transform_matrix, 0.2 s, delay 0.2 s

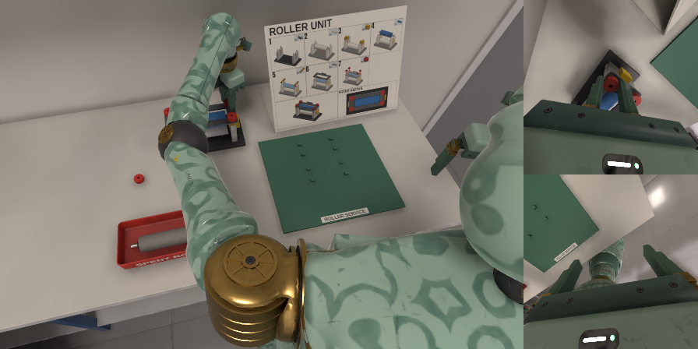R 350 -176 1067, 0 0 -100, -9 -100 0, 110. L 609 362 977, 0 0 -100, -74 -67 0, 26. Base. Camera -5 225 1584, 52 3 -85, 7 -100 0
right matrix: 0.996 -0.087 -0.004 0.350 -0.087 -0.996 0.004 -0.176 -0.005 -0.003 -1.000 1.067; gripper: 0.110
left matrix: 0.670 -0.742 -0.003 0.609 -0.742 -0.670 0.004 0.362 -0.005 0.000 -1.000 0.977; gripper: 0.026
base: 0.000 0.000 0.000

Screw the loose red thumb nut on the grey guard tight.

right matrix: 0.996 -0.087 -0.005 0.350 -0.087 -0.996 0.004 -0.177 -0.005 -0.004 -1.000 1.067
left matrix: 0.957 -0.290 -0.002 0.609 -0.290 -0.957 0.000 0.362 -0.002 0.000 -1.000 0.976; gripper: 0.041
